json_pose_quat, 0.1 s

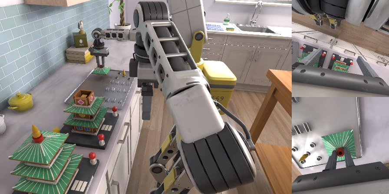R 510 -494 992, 0 -1 -100, 99 -13 0, 23. L 200 259 1233, 0 0 -100, 0 100 0, 110. Base. Camera 206 669 1516, -1 -84 -55, -100 -2 4
{"right": {"position": [0.510, -0.494, 0.992], "rotation": [0.002, 0.750, 0.661, -0.003], "gripper": 0.023}, "left": {"position": [0.200, 0.259, 1.233], "rotation": [0.001, -0.001, 1.000, -0.001], "gripper": 0.110}, "base": [0.000, 0.000, 0.000]}

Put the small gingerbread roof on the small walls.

{"right": {"position": [0.506, -0.454, 1.027], "gripper": 0.021}}
